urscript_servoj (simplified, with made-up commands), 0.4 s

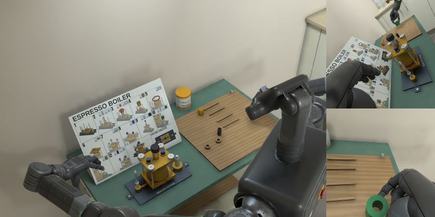R joints 85 112 -118 111 33 -21 98, 310 -561 74, 32 28 -91, 65 -76 0, 22, tips 15 21 124, 15 72 126, 7 45 63, -10 42 56, -22 42 51. L joints 78 22 -45 30 104 -98 -88, 595 193 209, -3 -28 -96, 10 95 -28, 96, tips 15 12 123, 21 -106 124, 4 -106 125, -13 -107 122, -28 -104 102. Torso joints 291. Base. Camera -147 727 1281, 45 -60 -66, -83 -56 -6
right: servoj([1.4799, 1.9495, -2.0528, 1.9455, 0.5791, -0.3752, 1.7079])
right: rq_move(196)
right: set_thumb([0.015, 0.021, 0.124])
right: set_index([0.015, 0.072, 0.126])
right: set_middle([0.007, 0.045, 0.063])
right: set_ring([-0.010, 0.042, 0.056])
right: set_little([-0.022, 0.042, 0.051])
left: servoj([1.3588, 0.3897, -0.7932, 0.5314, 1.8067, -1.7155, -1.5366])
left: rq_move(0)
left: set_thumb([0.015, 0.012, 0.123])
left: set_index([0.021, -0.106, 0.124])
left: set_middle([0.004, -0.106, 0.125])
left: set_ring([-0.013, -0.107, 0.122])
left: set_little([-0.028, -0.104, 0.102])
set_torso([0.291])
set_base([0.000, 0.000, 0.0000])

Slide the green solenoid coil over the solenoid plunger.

right: servoj([1.6531, 1.8589, -2.1619, 2.1881, 0.4039, -0.7030, 1.9323])
right: rq_move(236)
right: set_thumb([0.016, 0.036, 0.121])
right: set_index([0.017, 0.057, 0.122])
right: set_ring([-0.010, 0.043, 0.056])
left: servoj([1.3584, 0.3887, -0.7936, 0.5303, 1.8063, -1.7148, -1.5372])
set_base([0.000, 0.000, -0.0002])
